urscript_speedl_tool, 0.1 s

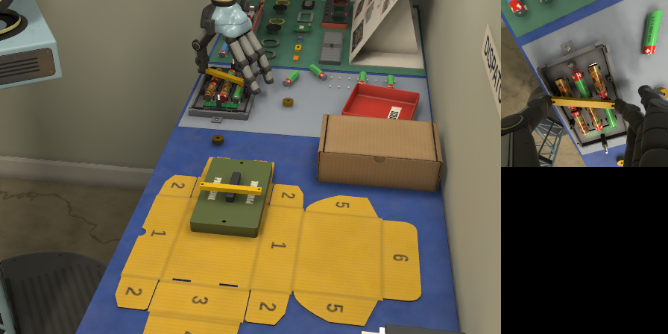R -60 739 1482, 0 100 0, 84 0 -54, 109, tips 0 -69 176, 30 101 173, 0 63 178, -30 102 174. Base. Camera 1610, 0 57 82, 100 0 0

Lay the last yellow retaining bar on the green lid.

speedl(in_tool([0.001, -0.002, -0.014, 0.00, 0.00, 0.00]), a=5)
rq_move(99)
set_thumb([0.000, 0.000, 0.000])
set_index([0.000, -0.012, 0.003])
set_middle([0.000, 0.010, 0.005])
set_ring([0.000, 0.000, 0.000])
set_base([0.000, 0.000, 0.00])
